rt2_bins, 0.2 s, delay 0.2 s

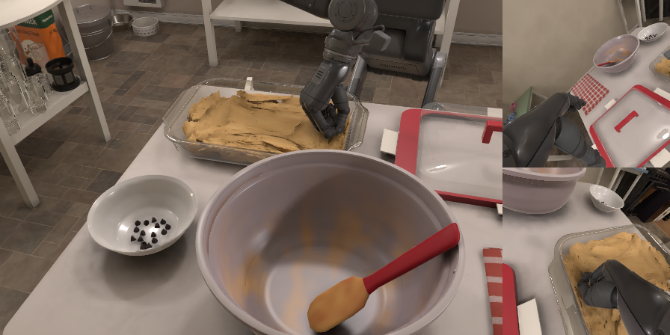R 556 44 16, -3 32 -95, 75 -62 -23, 0, tips 35 69 96, 21 42 63, 5 40 64, -9 38 59, -22 37 55. L 458 401 318, 0 0 -100, -100 0 0, 96, tips 15 12 123, 21 -106 124, 4 -106 125, -13 -107 122, -28 -104 102. Base. Camera 1280 258 558, -68 -37 -64, -44 90 -6

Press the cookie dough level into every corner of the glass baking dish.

0 127 128 131 128 128 128 255 129 128 127 128 128 128 128 128 128 128 128 128 128 128 128 127 128 129 128 128 128 0 128 128 128 128 128 128 128 128 128 128 128 128 128 128 128 128 128 128
